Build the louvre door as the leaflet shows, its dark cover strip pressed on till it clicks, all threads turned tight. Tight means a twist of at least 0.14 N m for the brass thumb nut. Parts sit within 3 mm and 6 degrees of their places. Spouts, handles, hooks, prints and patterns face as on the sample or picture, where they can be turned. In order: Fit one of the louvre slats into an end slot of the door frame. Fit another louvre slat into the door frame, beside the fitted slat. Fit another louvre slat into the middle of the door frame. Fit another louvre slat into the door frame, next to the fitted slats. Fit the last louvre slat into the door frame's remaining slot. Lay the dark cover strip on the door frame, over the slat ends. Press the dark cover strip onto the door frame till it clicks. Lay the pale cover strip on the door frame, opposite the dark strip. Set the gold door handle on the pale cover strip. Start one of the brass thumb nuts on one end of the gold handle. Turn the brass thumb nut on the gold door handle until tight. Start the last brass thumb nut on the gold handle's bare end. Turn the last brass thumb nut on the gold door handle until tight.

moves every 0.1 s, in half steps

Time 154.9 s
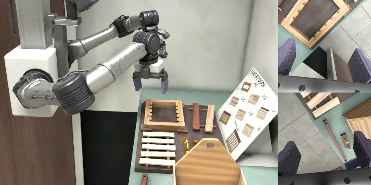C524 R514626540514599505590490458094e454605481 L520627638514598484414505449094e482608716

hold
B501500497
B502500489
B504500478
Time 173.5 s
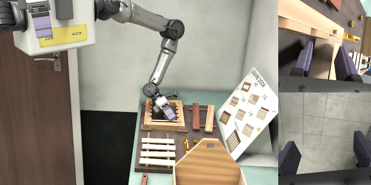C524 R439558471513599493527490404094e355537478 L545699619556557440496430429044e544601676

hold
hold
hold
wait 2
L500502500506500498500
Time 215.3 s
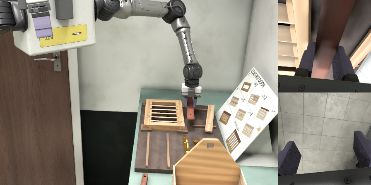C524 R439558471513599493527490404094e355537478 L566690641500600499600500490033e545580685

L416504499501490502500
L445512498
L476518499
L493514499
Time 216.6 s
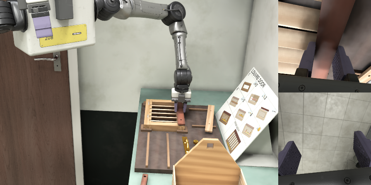C524 R439558471513599493527490404094e355537478 L556698640500600500600500494033e545583684

L500508500
hold
hold
L500502500500500500510
L500502500500500500507
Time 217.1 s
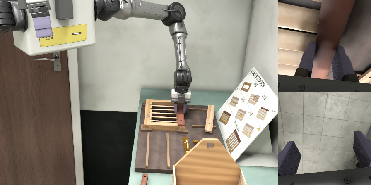C524 R439558471513599493527490404094e355537478 L557698640500600500600500494033e545584683

hold
hold
hold
L500500500
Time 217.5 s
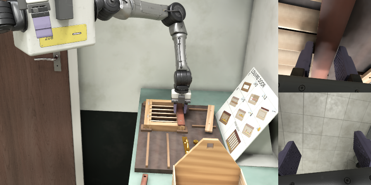C524 R439558471513599493527490404094e355537478 L557699640500600500600500494040e545584683

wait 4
L500494500
L500488500
L500486500
L500488500
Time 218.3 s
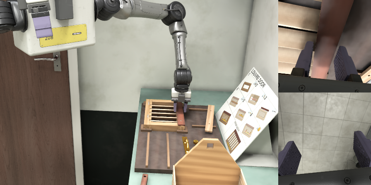C524 R439558471513599493527490404094e355537478 L556697640500600500600500494040e545582684

hold
hold
hold
L500500500500500500474
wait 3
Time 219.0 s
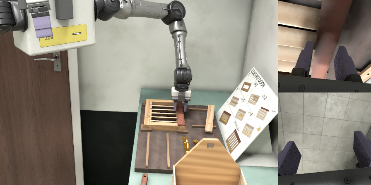C524 R439558471513599493527490404094e355537478 L556696640500600500600500494040e545582684

hold
hold
hold
hold
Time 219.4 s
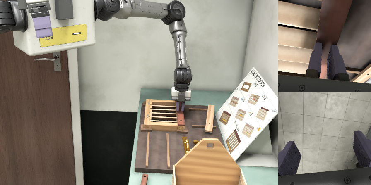C524 R439558471513599493527490404094e355537478 L556696640500600500600500494014e545582684

L500504500
L500510500
L500514500
L500516500
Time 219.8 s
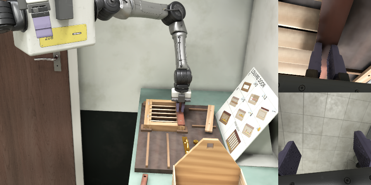C524 R439558471513599493527490404094e355537478 L557697640500600500600500494014e545583684

L500520500
L500526500
L498528501
hold
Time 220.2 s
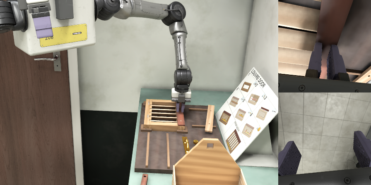C524 R439559471513599493527490404094e355537478 L557697640500600500600500494014e545583684

hold
L498516501
L500502500
L500478500
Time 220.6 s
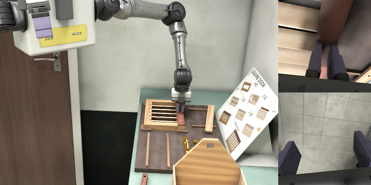C524 R439558471513599493527490404094e355537478 L556697640500600500600500494014e545583684

L506452500498502501529
L535446497498506501500
L565460491500508500500
L589480486500512500500
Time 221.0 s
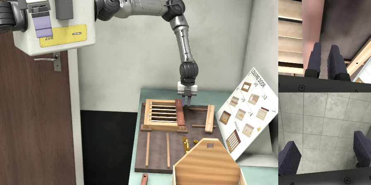C524 R439558471513599493527490404094e355537478 L566688639500600500599500490020e544578686

L604492484500514500500
L608498485500514500500
L606500485499514498500
L590514488499514498500e516534455
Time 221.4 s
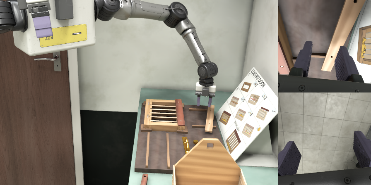C524 R439558471513599493527490404094e355537478 L588687636500600499598500480043e547583680

L567528490502510499500
L538534493502506499500
L514534498
L501522504
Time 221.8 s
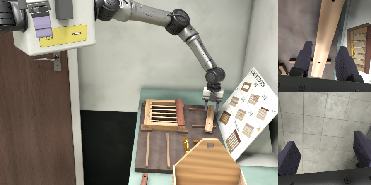C524 R439558471513599493527490404094e355537478 L595694635499600500597501476043e549590672

L501508502
hold
hold
L499514498
